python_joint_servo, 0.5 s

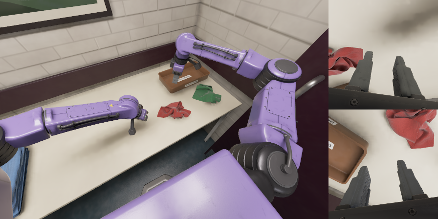R joints 108 60 75 92 -56 -97 12, 574 -329 232, 18 2 -98, -74 65 -13, 44. L joints 102 13 67 100 -83 -64 70, 479 -71 119, 28 -23 -93, 64 77 1, 35. Torso joints 750. Base. Head -26 54. Camera 116 -32 676, 52 -25 -81, -44 -90 0
right.servo_j([1.885, 1.042, 1.311, 1.612, -0.984, -1.694, 0.214])
right.gripper.move(0.044)
left.servo_j([1.774, 0.225, 1.174, 1.748, -1.445, -1.111, 1.216])
left.gripper.move(0.035)
torso.move(0.750)
base.move(0.000, 0.000, 0.000)
head.move(-0.450, 0.949)

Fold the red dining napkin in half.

right.servo_j([1.852, 1.001, 1.324, 1.495, -1.027, -1.629, 0.114])
left.servo_j([1.617, -0.089, 1.177, 1.364, -1.568, -1.021, 1.208])
torso.move(0.751)
